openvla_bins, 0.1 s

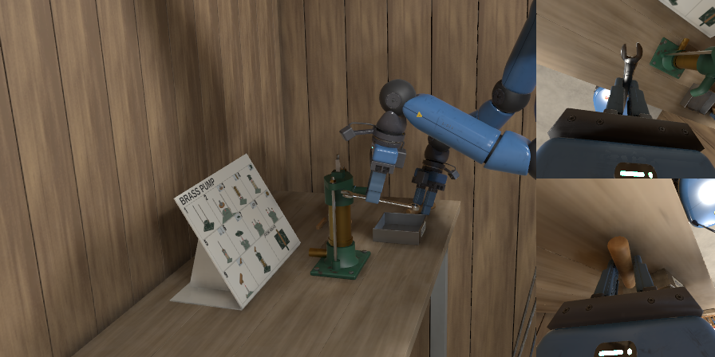R 474 96 2085, -26 96 5, 55 19 -81, 30. L 229 36 1469, -17 91 38, 12 -36 93, 13. Base. Camera 1497, -6 -96 -27

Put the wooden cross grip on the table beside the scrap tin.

128 128 128 128 128 128 140 128 128 128 128 128 128 1 128 128 128
